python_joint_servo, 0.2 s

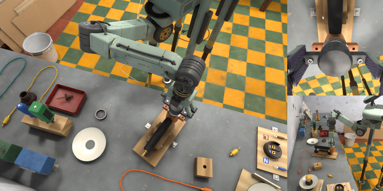R joints 7 113 -72 112 118 -97 101, 457 337 163, 0 0 -100, 17 -98 0, 102. Torso joints 603. Base. Camera 750 466 824, -32 -34 -89, -74 68 0
arm.servo_j([0.119, 1.969, -1.257, 1.963, 2.061, -1.688, 1.762])
arm.gripper.move(0.102)
torso.move(0.603)
base.move(0.000, 0.000, 0.000)

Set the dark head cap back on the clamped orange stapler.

arm.servo_j([0.120, 1.965, -1.262, 1.966, 2.055, -1.685, 1.761])
arm.gripper.move(0.092)
